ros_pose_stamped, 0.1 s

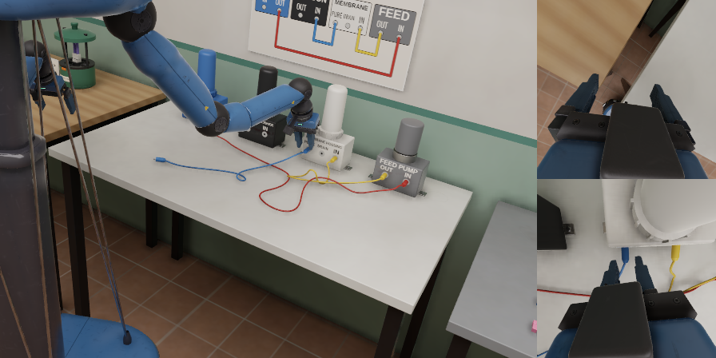R 548 -640 878, 34 -19 -92, -28 -96 9, 31. L 489 179 909, 42 -4 -91, -2 -100 3, 94. Base. Camera -1056 -620 1593, 88 5 -48, 11 -99 10
right_pose: {position: {x: 0.5482, y: -0.6401, z: 0.8782}, orientation: {x: 0.971, y: -0.131, z: 0.186, w: 0.072}}
right_gripper: {position: 0.0306}
left_pose: {position: {x: 0.4887, y: 0.1794, z: 0.9086}, orientation: {x: 0.976, y: -0.008, z: 0.217, w: 0.017}}
left_gripper: {position: 0.0940}
base: {forward: 0.0000, left: 0.0000, turn_left: 0.000}

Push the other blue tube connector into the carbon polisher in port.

right_pose: {position: {x: 0.5351, y: -0.6347, z: 0.8888}, orientation: {x: 0.979, y: -0.033, z: 0.170, w: 0.111}}
left_pose: {position: {x: 0.4888, y: 0.1794, z: 0.9086}, orientation: {x: 0.976, y: -0.008, z: 0.217, w: 0.017}}
